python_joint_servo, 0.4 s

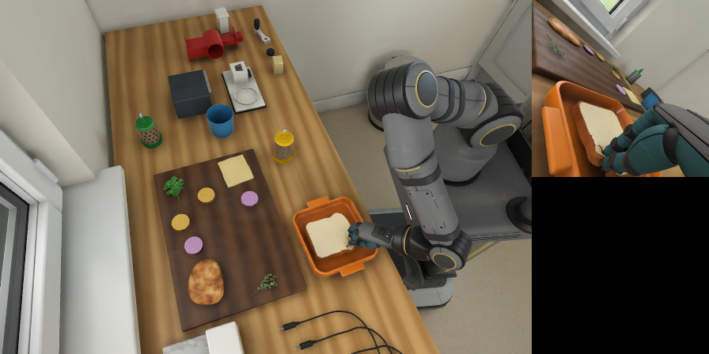R joints -5 58 56 136 81 -98 -10, 308 156 38, 24 -18 -95, 77 -57 30, 0, tips 12 30 106, 19 40 105, 4 40 106. Torso joints 521. Base. Camera 538 437 800, -4 -53 -85, -100 8 0
arm.servo_j([-0.085, 1.005, 0.976, 2.373, 1.416, -1.705, -0.173])
arm.gripper.move(0.000)
arm.move_thumb(0.012, 0.030, 0.106)
arm.move_index(0.019, 0.040, 0.105)
arm.move_middle(0.004, 0.040, 0.106)
torso.move(0.521)
base.move(0.000, 0.000, 0.000)

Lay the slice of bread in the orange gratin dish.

arm.servo_j([-0.120, 1.038, 0.954, 2.353, 1.409, -1.708, -0.150])
arm.move_thumb(0.014, 0.044, 0.102)
arm.move_index(0.017, 0.034, 0.102)
arm.move_middle(0.004, 0.036, 0.104)
